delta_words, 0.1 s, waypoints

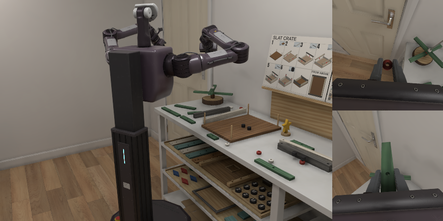R 282 270 2068, 22 49 85, 97 0 -25, 29. L -8 281 2372, 58 71 41, 58 0 -81, 21. Base. Camera 668, -1 30 95, 100 4 0

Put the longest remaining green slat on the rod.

R right 1 near 1 tipaway 0 close 29 L right 1 near 1 cw 1 close 21 B520538510
